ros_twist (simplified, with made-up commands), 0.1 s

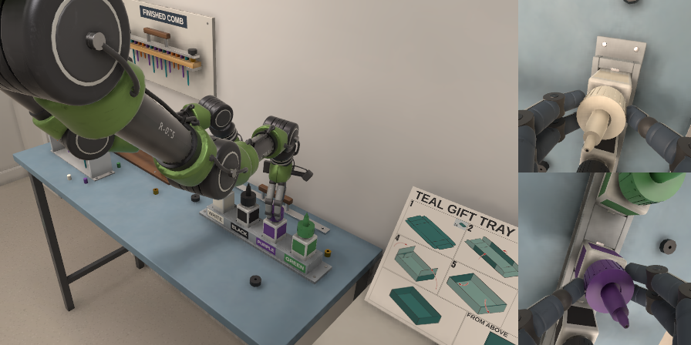R 671 -46 124, -21 -10 -97, -88 -42 24, 36, tips 0 -26 145, 12 27 146, -12 28 146. L 670 152 125, -17 -1 -99, 98 5 -17, 35, tips 0 26 145, 12 -27 147, -12 -26 146. Base. Camera -93 -639 804, 65 56 -50, 66 -75 3

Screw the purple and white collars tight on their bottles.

right_twist: {linear: {x: 0.000, y: 0.000, z: 0.000}, angular: {x: 0.00, y: 0.00, z: 0.00}}
right_gripper: {position: 0.022}
right_thumb: {thumb_x: 0.000, thumb_y: -0.030, thumb_z: 0.005}
right_index: {index_x: 0.000, index_y: 0.035, index_z: 0.005}
right_middle: {middle_x: 0.000, middle_y: 0.040, middle_z: 0.010}
left_twist: {linear: {x: 0.000, y: 0.000, z: 0.000}, angular: {x: 0.00, y: 0.00, z: 0.00}}
left_gripper: {position: 0.021}
left_thumb: {thumb_x: 0.000, thumb_y: 0.035, thumb_z: 0.005}
left_index: {index_x: 0.000, index_y: -0.040, index_z: 0.010}
left_middle: {middle_x: 0.000, middle_y: -0.035, middle_z: 0.005}
cmd_vel: {linear: {x: 0.000, y: 0.000}, angular: {z: 0.00}}
